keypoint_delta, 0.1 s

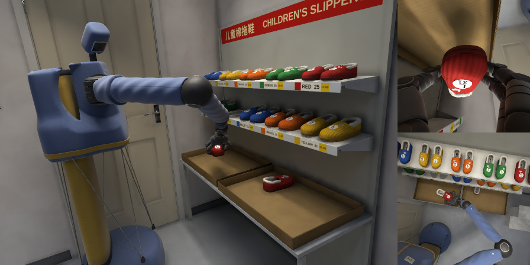R 73 534 1527, -9 75 66, -99 -1 -13, 79, tips 0 -54 177, 15 48 178, -15 48 178. Base. Camera 729, -2 26 97, 100 9 0

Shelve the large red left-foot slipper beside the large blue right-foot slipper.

R478467503512500486540500518t500518498i500484498m500483498
